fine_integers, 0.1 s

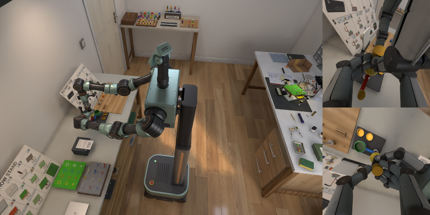R 664 -105 224, -2 3 -100, -45 89 3, 19, tips 0 -18 146, 12 15 147, -12 20 147. L 662 -96 190, 16 -85 -50, -92 -31 24, 18, tips 0 17 145, 12 -17 146, -12 -18 146. Base. Camera -50 827 1384, 9 -65 -75, -99 -14 0
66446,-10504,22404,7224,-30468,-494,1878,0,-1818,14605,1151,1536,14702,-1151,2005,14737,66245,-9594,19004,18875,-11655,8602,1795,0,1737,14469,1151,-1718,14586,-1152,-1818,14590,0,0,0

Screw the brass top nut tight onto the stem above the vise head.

66345,-10440,22378,731,-31360,-520,36,0,182,13605,1152,336,14102,-1152,105,13937,66217,-9572,19070,18865,-11609,8568,304,0,-1070,12971,1151,676,13489,-1152,530,13542,4,-2,2
